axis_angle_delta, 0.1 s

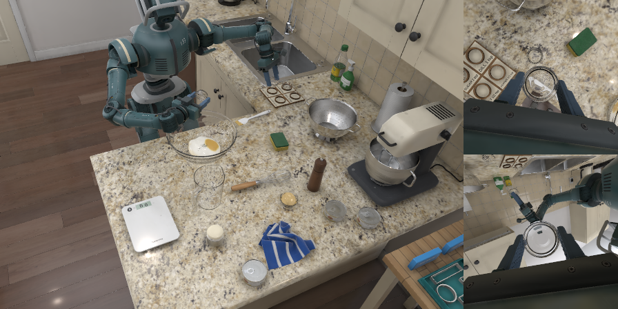R 499 -79 307, -40 91 -6, -91 -40 -1, 57. L 457 353 214, 37 11 -92, 29 -96 0, 56. Base. Camera 1566 -745 1240, -56 44 -70, 58 81 5

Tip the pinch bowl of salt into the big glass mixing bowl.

right position: 0.0 0.0 1.6; gripper: 4.8
left position: 0.0 0.0 1.6; rotation: 0.68 0.72 0.11 0.1; gripper: 4.7
base: 0.0 0.0 0.0
